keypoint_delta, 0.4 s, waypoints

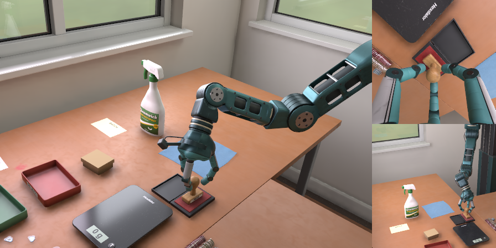R 67 624 787, 0 100 0, 41 0 91, 40, tips 0 -29 152, 23 13 151, -25 14 152. Camera 703, 4 49 87, 100 -7 0

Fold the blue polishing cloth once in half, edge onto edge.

R500498500498500495502500505t500499500i504502501m498501500
